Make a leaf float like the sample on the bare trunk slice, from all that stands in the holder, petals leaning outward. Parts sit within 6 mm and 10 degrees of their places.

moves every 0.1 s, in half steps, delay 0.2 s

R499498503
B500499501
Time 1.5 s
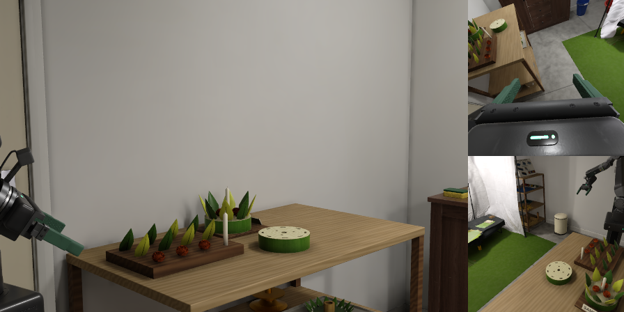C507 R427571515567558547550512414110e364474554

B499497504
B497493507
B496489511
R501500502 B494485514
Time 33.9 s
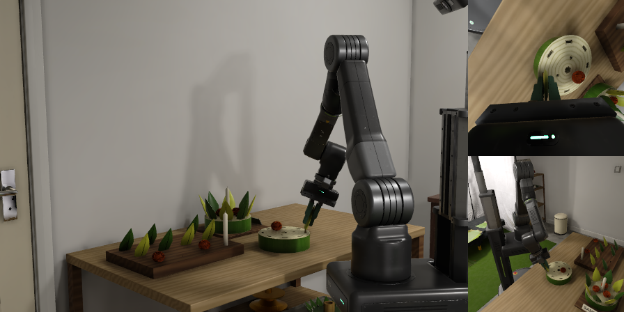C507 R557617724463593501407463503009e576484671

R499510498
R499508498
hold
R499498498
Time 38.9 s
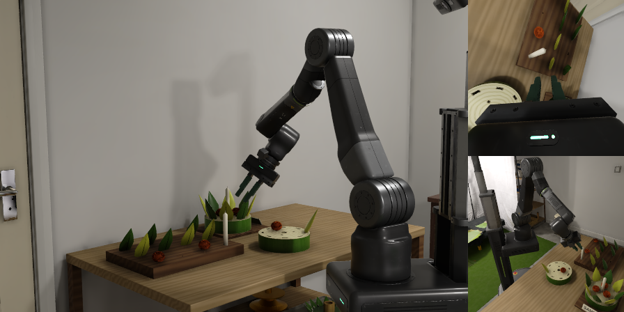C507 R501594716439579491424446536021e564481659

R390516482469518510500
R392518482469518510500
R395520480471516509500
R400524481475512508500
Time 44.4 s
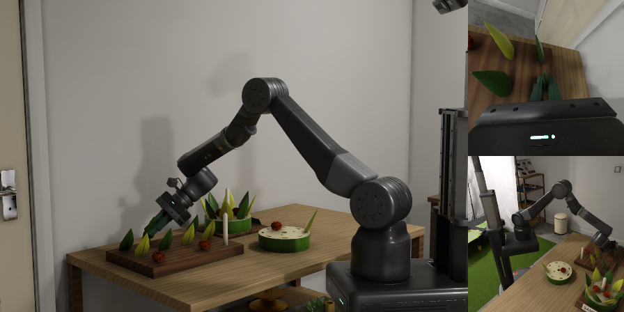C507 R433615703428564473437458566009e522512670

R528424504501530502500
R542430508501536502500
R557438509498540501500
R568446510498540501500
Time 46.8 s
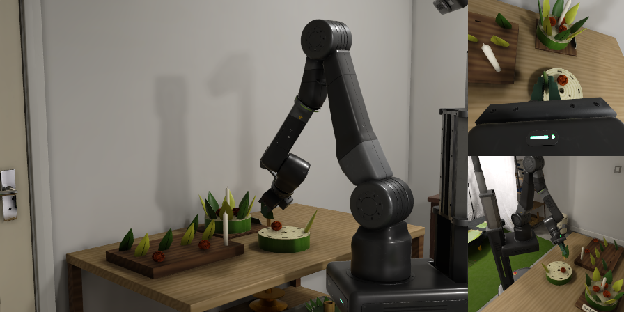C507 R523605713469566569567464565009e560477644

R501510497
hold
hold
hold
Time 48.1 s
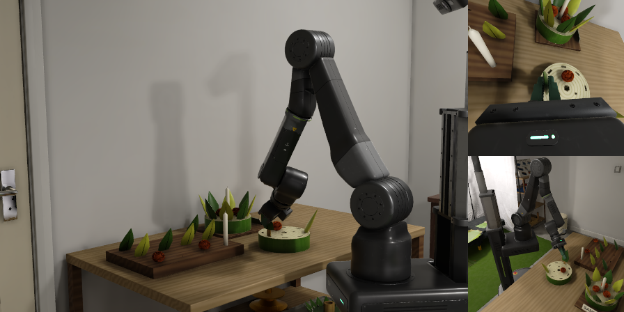C507 R523612713470566569568463564009e550482651

R499510498
R499510498
R501508497
R501510497
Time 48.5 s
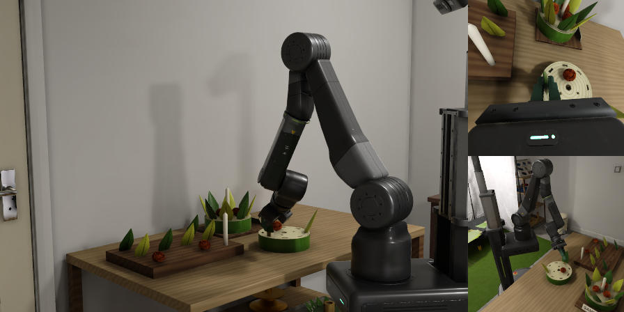C507 R523615713470566569568463564009e548484652

R499510498
R499510498
R501508497
R501508497
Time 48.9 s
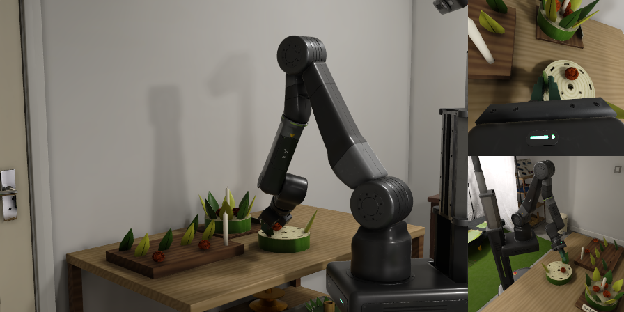C507 R523617713470566569568463564009e545486654

hold
R501498497
hold
hold
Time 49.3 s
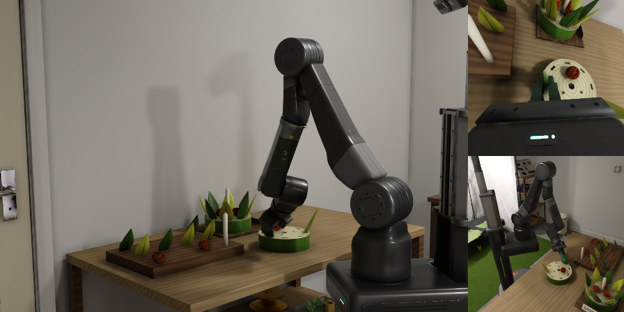C507 R523618713470565570568463564009e543487655

hold
R499498498
hold
R499498498500500500512
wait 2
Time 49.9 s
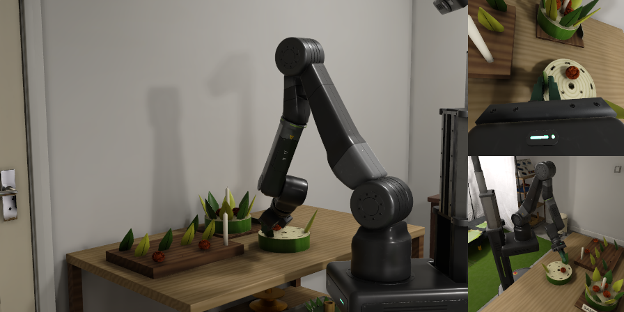C507 R523618713471566569568463564009e544487655

hold
hold
hold
R505494494
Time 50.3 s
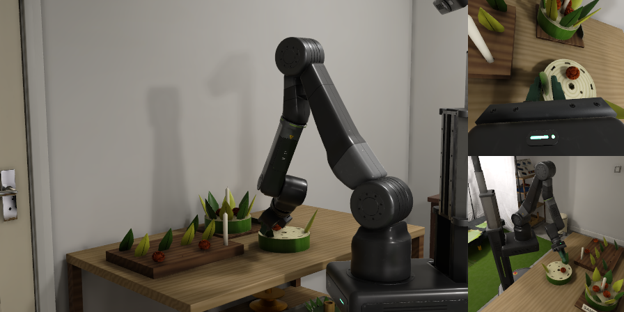C507 R523618713471566569568463564021e544487655

R508484485
R507470468501498502503
R505454450501494502500
R492448433501492504508
R466452425502488508500
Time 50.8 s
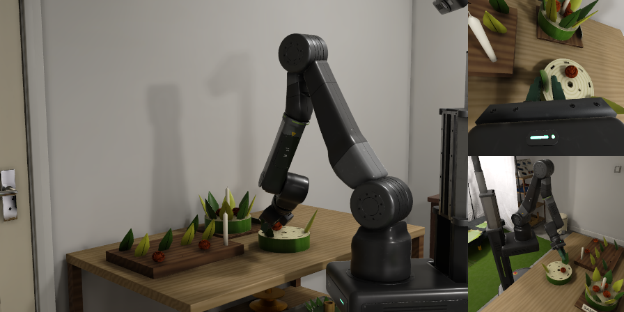C507 R524614710470566569568463564021e547484651

R442462422501488510512
R425472423498490513500
R415480424495494516505
R412486425493498517500
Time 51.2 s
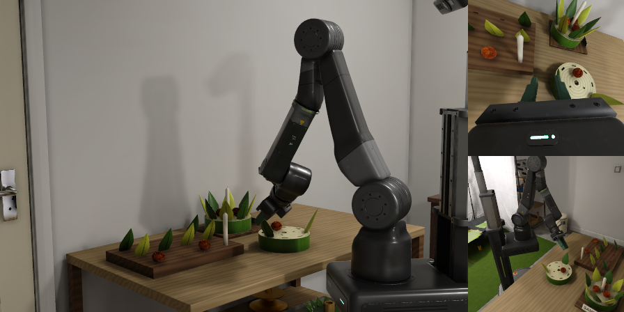C507 R518605695462563568564466568034e554477636

R408490426490498516500
R408496426490498516500
R406500429490502514500
R407502431488504514500
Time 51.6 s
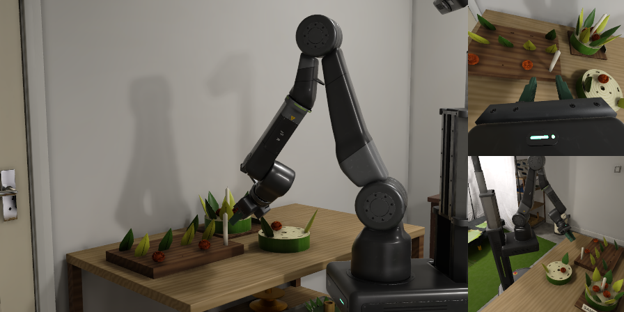C507 R499601679453561564566476571039e553476628

R408506433485506513503
R406512435483508514500
R406520439485508511500
R410532447488506508500
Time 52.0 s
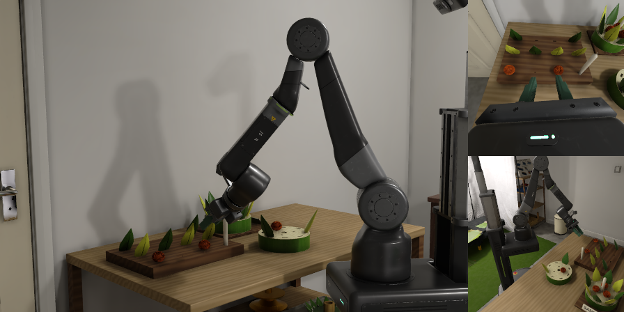C507 R479602665449561560570489571039e545479622

R420542460491504505500
R435546479494500502500
R455540495497498499500
R477528505
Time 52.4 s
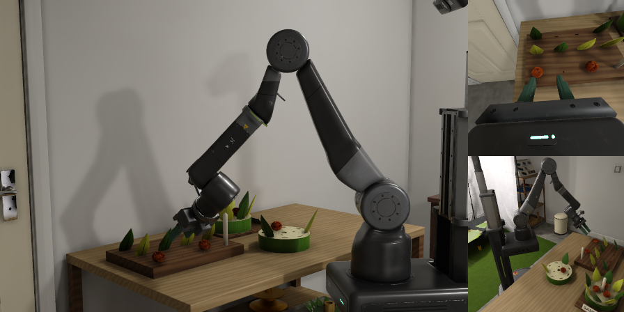C507 R459609654448563557574500567042e531486619

R492514507
hold
hold
R502498499
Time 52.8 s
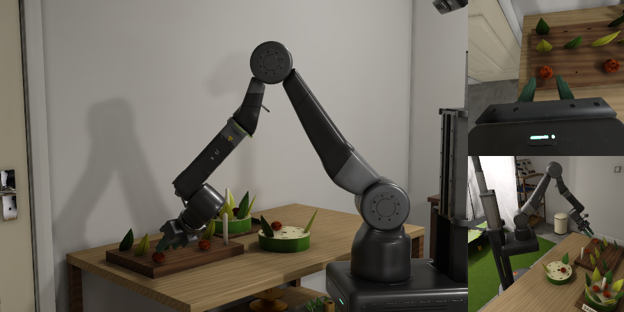C507 R452615654448564556573500568042e523492619

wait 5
R493508511
R483520520
R474532529
R470534530
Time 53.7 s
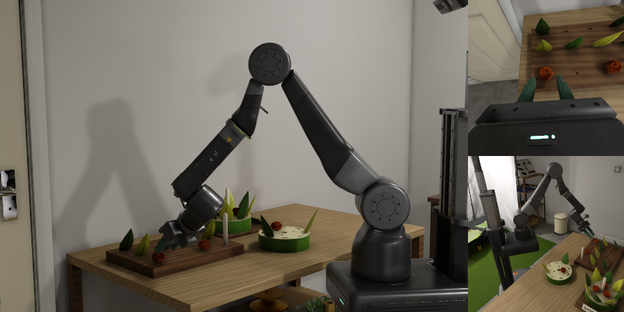C507 R451617655448564556573500568042e522492620

R476528524
R488514514
R495504506
hold
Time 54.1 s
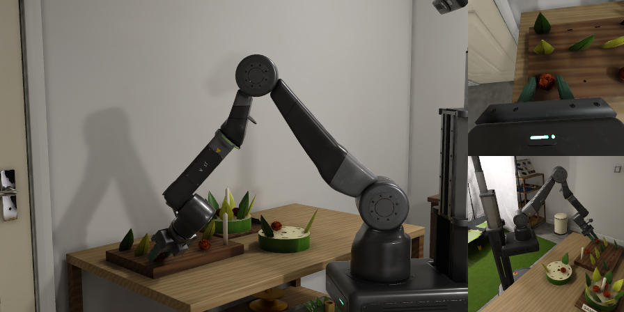C507 R445623661448564556573500568042e515499624

hold
R504498499500500500497
R504498499500500500496
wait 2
R502498499500500500497
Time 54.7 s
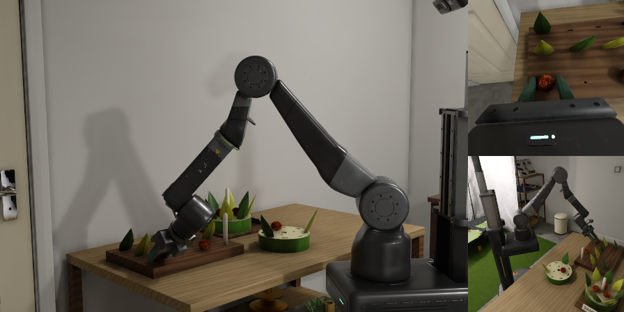C507 R445624661448564556573500568041e515499624

hold
R502498499500500500497
hold
hold
hold
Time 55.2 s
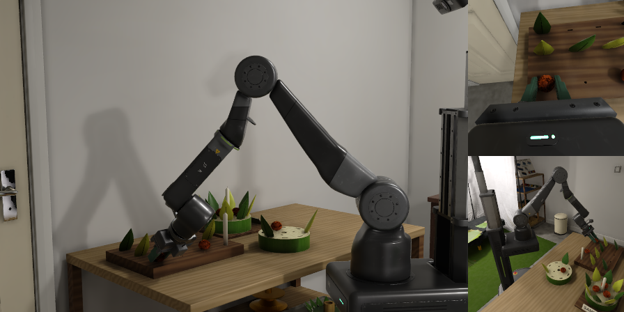C507 R445624661448564556573500568034e515499624

R502492499
R502480499
R502458499
R503438501501500502500
R511422507500502506500
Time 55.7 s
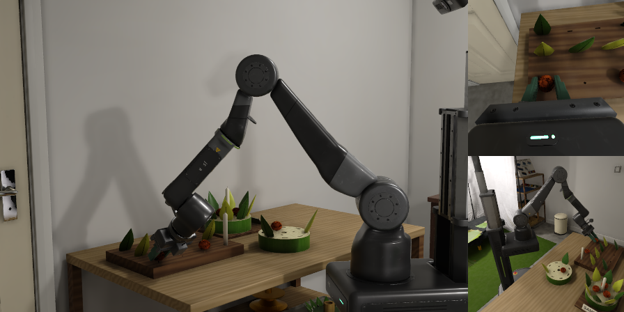C507 R445622661448564556573500568032e516498624

R522412516500502508497
R544416532501506510496
R565428547503510510509
R579444557502512508500
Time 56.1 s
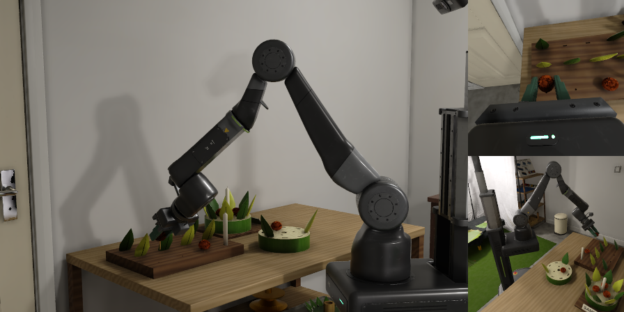C507 R447606663446562557574502567032e528489625

R588456560502514506497
R593468563501518504500
R596476564503520501500
R596484566502520499509
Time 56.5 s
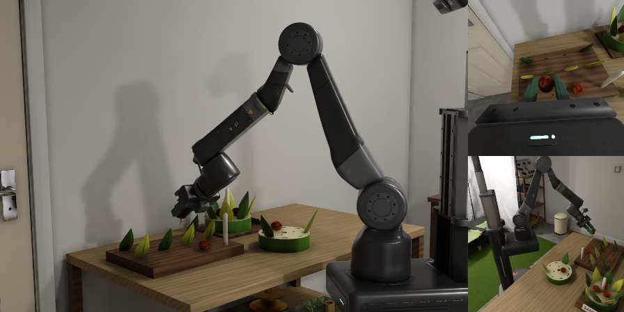C507 R463594674448558562579506561031e544480627

R597488568500520500500
R597492568500522500497
R598496566499524498500
R598500566501524497500
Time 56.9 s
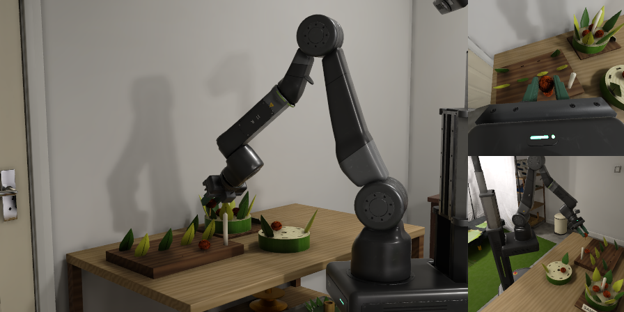C507 R484590688456558569587507549030e555475630

R598504566501524497509
R598508566499526498500
R598512566499528498500
R598516566499528498497
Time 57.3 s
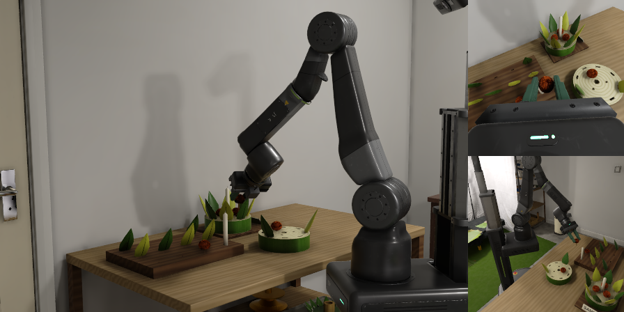C507 R505590703469558575594506534031e562474633

R598522564499526496500
R597528562496526495500
R592536559496526495509
R581548550494522495500
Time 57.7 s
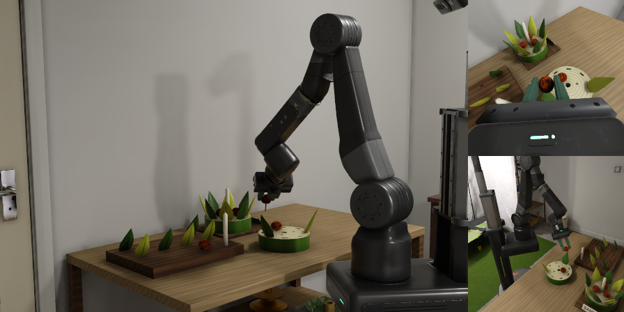C507 R526594717485560579599505515030e565474640

R565558540494518495500
R541558523494512495497
R518550509
R504534501
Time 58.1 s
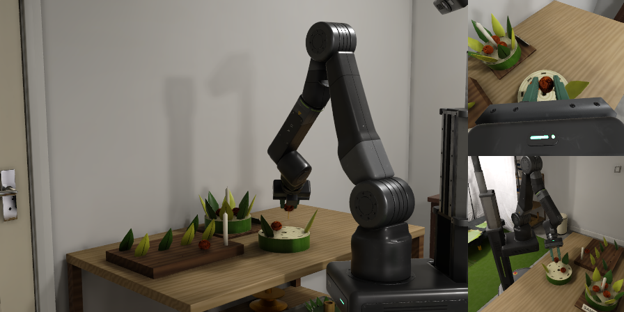C507 R544604728500563578600502499030e562479652

R501520497499500498509
R501508497
R499502498500500500497
R499500498
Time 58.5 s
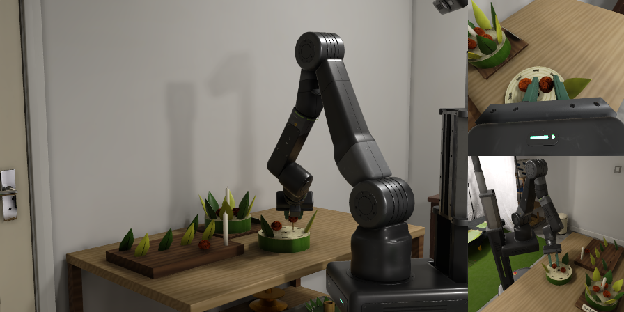C507 R546612729503564576600500496029e557483660

hold
R502500499500500500509
hold
R499498498500500500497
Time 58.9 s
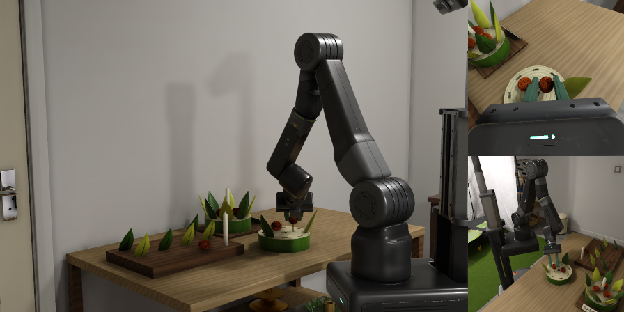C507 R546612729503565576600500496029e557484660

hold
hold
R501498497500500500509
hold
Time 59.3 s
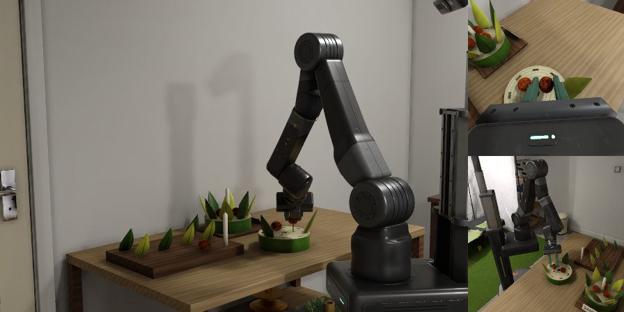C507 R546612729503565576600500496029e557484660

hold
R500500500
R500500500500500500497
R499500498500500500509
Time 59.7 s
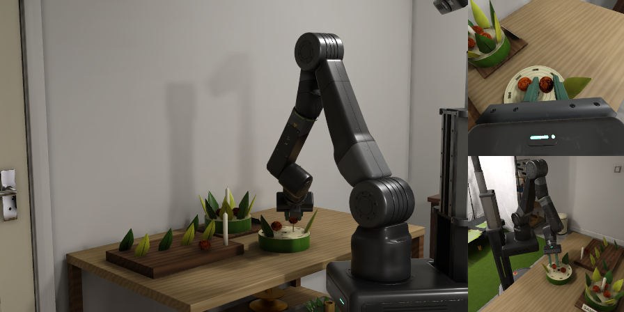C507 R546612729503565576600500496029e557484660

R501498497
R501498497502500499509
hold
hold
hold
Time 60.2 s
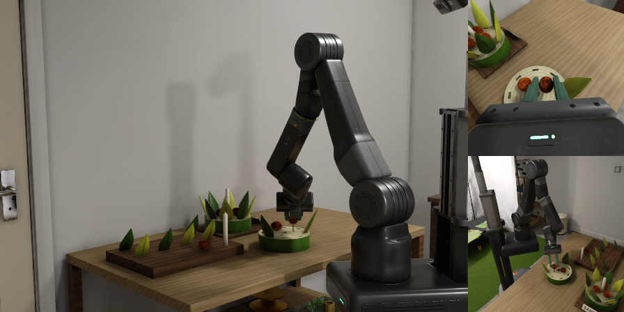C507 R546612729503564576600500496029e557484660

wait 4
R499498498
hold
R499500498
R499502498
R499504498
R499506498
